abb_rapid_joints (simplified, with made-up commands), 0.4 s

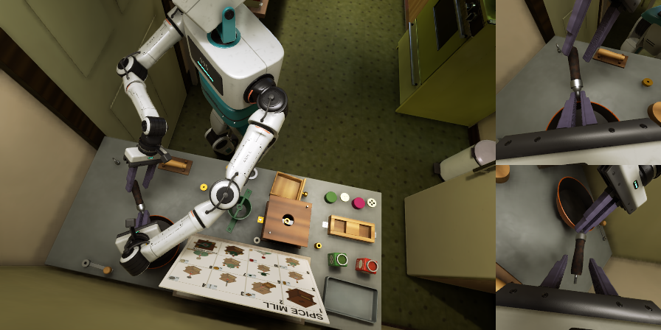R joints 69 -1 -77 89 -149 84 -9, 543 130 958, 62 21 -76, 78 -4 63, 53. L joints 74 29 -69 32 -68 95 -102, 580 223 913, -16 -65 -74, -97 23 0, 11. Torso joints 382. Base. Camera 408 559 1866, -25 -28 -93, -82 57 5
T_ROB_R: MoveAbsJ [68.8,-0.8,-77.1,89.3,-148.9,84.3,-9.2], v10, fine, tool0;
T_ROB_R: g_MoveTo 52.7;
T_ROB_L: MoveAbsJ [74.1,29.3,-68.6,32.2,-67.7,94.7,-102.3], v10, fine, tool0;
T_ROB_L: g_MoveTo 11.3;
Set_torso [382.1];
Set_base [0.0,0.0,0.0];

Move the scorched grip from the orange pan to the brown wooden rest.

T_ROB_R: MoveAbsJ [68.4,-0.8,-77.3,88.5,-149.2,83.5,-9.3], v10, fine, tool0;
T_ROB_L: MoveAbsJ [74.1,29.4,-68.5,32.0,-67.4,95.0,-102.4], v10, fine, tool0;
T_ROB_L: g_MoveTo 0.2;
Set_base [0.0,0.1,0.0];
